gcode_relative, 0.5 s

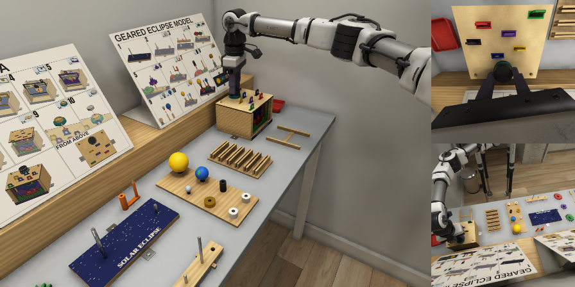R 884 -202 892, 1 0 -100, -36 93 0, 38. Base. Camera 281 491 1260, 60 -58 -55, -71 -70 -4

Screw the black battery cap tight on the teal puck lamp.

G91 G1 X0.0 Y0.0 Z0.0 A-0.1 B0.1 C0.4 S53.4
